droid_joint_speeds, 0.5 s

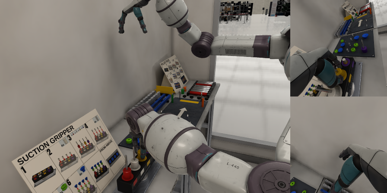R joints 97 11 -34 76 33 -111 31, 836 -53 582, 0 0 -100, 100 0 0, 119, tips 21 -14 152, 30 130 154, 6 130 155. L joints 44 64 -37 107 81 -59 -21, 625 332 112, 0 0 -100, -66 75 0, 21, tips 22 -38 153, 33 -81 154, 8 -78 154. Torso joints 543. Base. Camera 261 1032 670, 40 -84 -36, -91 -42 -4

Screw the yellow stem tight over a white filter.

[0.00, 0.00, 0.00, 0.01, 0.00, 0.00, 0.00, 0.00, 0.000, 0.000, 0.000, 0.000, 0.000, 0.000, 0.000, 0.000, 0.000, 0.03, -0.03, 0.00, -0.07, 0.15, -0.09, -0.29, 0.79, -0.001, 0.054, 0.018, 0.003, -0.024, 0.007, -0.001, -0.028, 0.011, 0.000, 0.000, 0.000, 0.000]
